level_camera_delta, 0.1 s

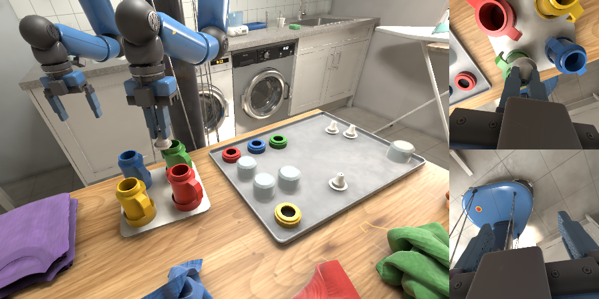R -459 277 610, 0 100 0, -100 0 -7, 94. L -168 259 442, -3 100 -9, -99 -2 15, 15. Base. Camera 423, -4 58 81, 100 7 0

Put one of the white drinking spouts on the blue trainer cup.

R500500500 L451500498492486508485 B500500500
